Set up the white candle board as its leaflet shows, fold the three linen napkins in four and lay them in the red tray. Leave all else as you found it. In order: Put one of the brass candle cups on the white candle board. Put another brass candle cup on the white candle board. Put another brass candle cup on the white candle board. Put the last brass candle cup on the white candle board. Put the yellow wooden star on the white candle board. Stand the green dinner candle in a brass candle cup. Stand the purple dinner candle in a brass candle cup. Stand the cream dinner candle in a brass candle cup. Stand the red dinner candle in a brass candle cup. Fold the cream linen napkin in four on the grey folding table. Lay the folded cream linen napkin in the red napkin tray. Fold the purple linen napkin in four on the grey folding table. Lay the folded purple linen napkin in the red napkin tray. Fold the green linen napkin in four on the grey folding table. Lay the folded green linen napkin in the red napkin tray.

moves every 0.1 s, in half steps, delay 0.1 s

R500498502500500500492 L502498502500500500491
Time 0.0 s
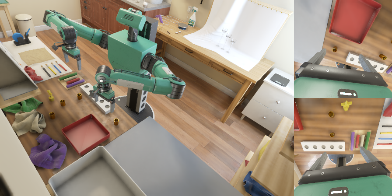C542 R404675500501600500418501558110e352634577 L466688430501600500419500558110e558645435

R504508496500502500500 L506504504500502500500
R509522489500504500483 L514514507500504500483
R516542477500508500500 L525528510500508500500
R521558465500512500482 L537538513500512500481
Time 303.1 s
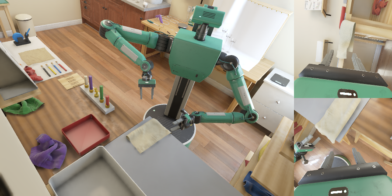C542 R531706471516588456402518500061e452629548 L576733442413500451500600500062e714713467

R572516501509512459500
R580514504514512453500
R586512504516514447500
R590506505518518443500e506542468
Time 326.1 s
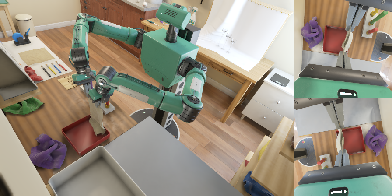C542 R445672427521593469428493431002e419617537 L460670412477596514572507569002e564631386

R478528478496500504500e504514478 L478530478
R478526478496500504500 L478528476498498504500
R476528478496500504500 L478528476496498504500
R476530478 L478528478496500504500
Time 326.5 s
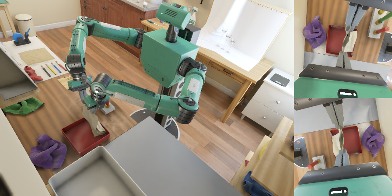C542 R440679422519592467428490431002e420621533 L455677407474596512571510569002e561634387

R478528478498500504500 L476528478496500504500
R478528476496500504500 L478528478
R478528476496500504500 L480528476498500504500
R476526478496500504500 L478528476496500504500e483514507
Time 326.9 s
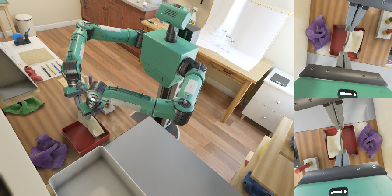C542 R434686416517592465429487431002e420626529 L449684402473596510571513569002e557638388

R476526478 L478528478496500504500e479512508
R476526476496500504500 L476526478496500504500e477514510
R476526476496500504500e510524475 L476526476496500504500
R472518474496500506500e512518471 L474520474496498504500
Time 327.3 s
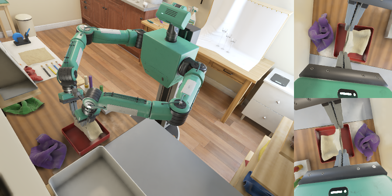C542 R429692411515592463429484432002e421631525 L444690397470595508571517569002e554641389

R472516472496500506500e514518469 L474516472496498504500
R474514476496500504500e512524471 L476514474496500504500
R480510478496500504500e512520475 L477510480496500504500
R485506487 L485506487496500504500
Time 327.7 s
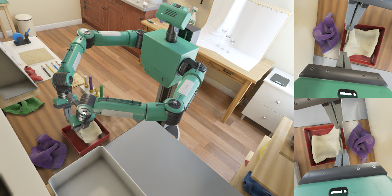C542 R422697405513591460430480432002e423634520 L438695390468594505570520568002e549643391

R491502491 L493502491
R498500496498500502500 L498500496
R502498500 L500498500
hold
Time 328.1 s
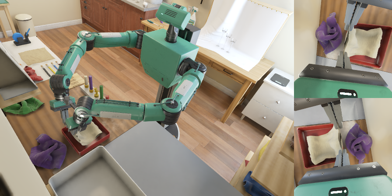C542 R420698402511590459430478432002e424636517 L435696388466594504570523568002e547644392

hold
hold
hold
hold
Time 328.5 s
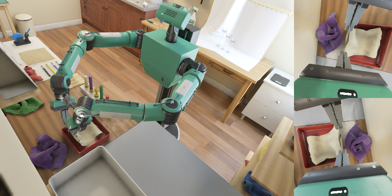C542 R420698402511590459430477432002e424636518 L435696388466594504570523568002e547644392

hold
R500490500498500502500 L502490500498500502500
R500480498496500504500 L500480498496500506500
R498468496493500508500 L498470496493500508500
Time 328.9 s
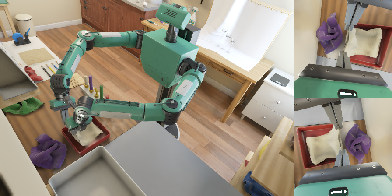C542 R419697402510590458430476433002e424635518 L435695388465594503570524568002e547644392

R498462496493500510500 L498462496493500510500
R498458494491500509500 L498458494491500509500
R499456492489500509500 L498456494489500509500
R498458494489500509500e502478502 L496456494489500509500
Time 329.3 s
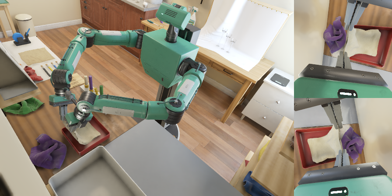C542 R419689400504588452432468434002e424631519 L434687386459591497568533566002e550641391

R498460496491500509500 L498460494491500509500
R500482498 L500484498
R502510500502500500500 L502510500502500500500
R502530504504500494500 L502530504504500494500
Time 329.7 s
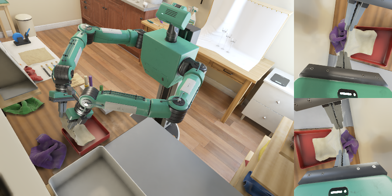C542 R418683399500586449434461436002e424627521 L434682385455589493566539564002e552638390

R504538506507500492500 L504538506507500492500e485514507
R503540508507500492500 L505540508507500492500
R507538509507500492500 L507536509507500492500
R511538513507500492500 L511538511507498492500
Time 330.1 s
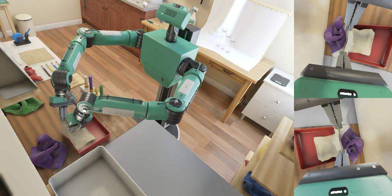C542 R419692400505588453431468434002e424632519 L434690386460591497568532566002e550641391

R515534517506500494500 L515536515506498494500
R520530522504500496500e498508502 L518530521504500496500
R524524526502500498500e493506510 L522522524
R520518526502498498500e493508510 L522520524502500498500
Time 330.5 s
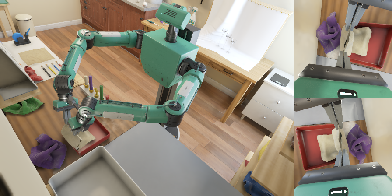C542 R422700403508590456430474433002e423635520 L437698389463593501569527567002e551645390

R518516521502498496500 L518516521
R513512515502500498500 L513512515502500498500
R509508511 L509506511502500498500
hold
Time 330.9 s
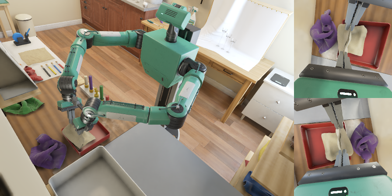C542 R425703407509590458430476433002e421635522 L441702393464593502569525568002e554647389

hold
R502498502
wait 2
R504488504500500498500 L504488504
R508478507502500498500 L508478507500500498500
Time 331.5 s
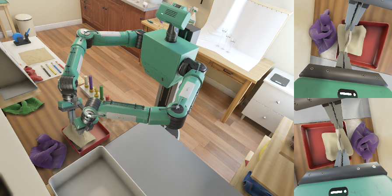C542 R426704407509590458430476433002e421635523 L441702393465594502569524568002e554647389

R511466511502500498500 L511466509502500498500
R515460513502500498500 L513458511504500498500e502478500
R515454513502500498500 L515454513504500496500
R515452513504500496500 L515452515
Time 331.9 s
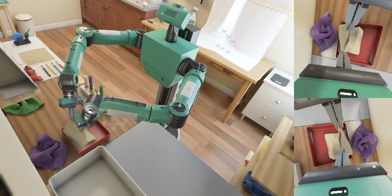C542 R428697409511590459430478432002e421632525 L443695395466594504570523568002e555644388

R515452515504500496500 L515452515502500496500
R515452515e504474502 L515452513504500496500
R517452515502498496500 L515452515
R519452517504500496500 L519454517502500496500
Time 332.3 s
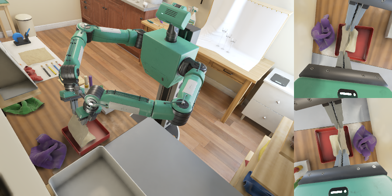C542 R431687412513591461429481432002e421626527 L446685397468595506570519569002e557639388

R521454520504500496500 L521454518502500496500e500474502
R523456520 L521456520504500496500
R525458520502500496500 L522456522504500496500
R524458522504500496500e504476504 L525458520504500496500
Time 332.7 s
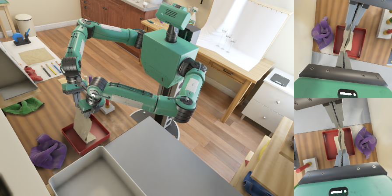C542 R435677415515592463429484431002e421621529 L450675401470595508571516569002e559633388

R522460522504500496500 L523458520
R524458522504500496500 L524458522504500496500
R526462526 L526460526
R528464526502498496500 L528464528502500496500
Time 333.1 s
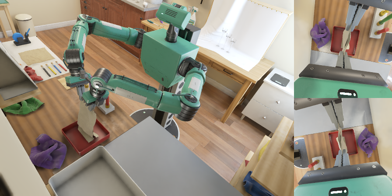C542 R441667420518592466428488431002e421615533 L456665406473596511571512569002e562628387

R534476531504498496500 L532474530504500496500
R536486535504500496500e499488516 L534486533504500496500e516492495
R534492531e499488516 L534494531
R530496528502500498500 L528494528502500498500
